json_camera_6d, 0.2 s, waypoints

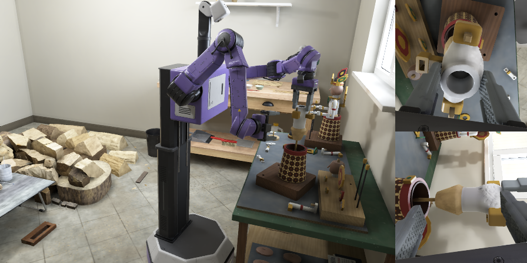R 323 -26 1336, 76 -5 65, 9 -98 -17, 94. L 445 -106 1354, -2 94 33, -75 -24 62, 49. Base. Camera 750, 3 -94 -34
{"right": {"position": [0.323, -0.026, 1.336], "rotation": [-0.642, -0.185, 0.744, 0.086, -0.982, -0.170], "gripper": 0.094}, "left": {"position": [0.445, -0.106, 1.354], "rotation": [-0.666, 0.234, -0.708, -0.745, -0.240, 0.622], "gripper": 0.049}, "base": [0.000, 0.000, 0.000]}

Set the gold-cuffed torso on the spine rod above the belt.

{"right": {"position": [0.323, -0.026, 1.336], "rotation": [-0.643, -0.184, 0.744, 0.086, -0.982, -0.169], "gripper": 0.094}, "left": {"position": [0.444, -0.058, 1.372], "rotation": [-0.667, 0.233, -0.708, -0.745, -0.241, 0.622], "gripper": 0.039}, "base": [0.000, 0.000, 0.000]}
